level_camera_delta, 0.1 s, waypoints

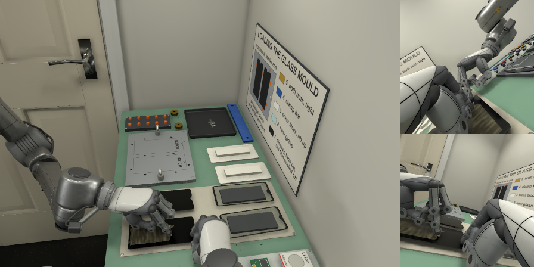R 2 602 431, -29 77 57, 15 -56 82, 0, tips 22 47 87, 18 52 135, 7 47 80, -11 44 72. L -65 601 442, 61 79 -8, -79 61 10, 0, tips 22 -48 87, 18 -52 135, 7 -47 80, -11 -44 71. Base. Camera 611, 1 58 81, 100 -2 0

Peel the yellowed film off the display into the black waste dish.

R500506499499500499501t500501500i501495498m500500500r500500500 L478509498501500501500t500500500i505520491m500500500r500500500 B500500500
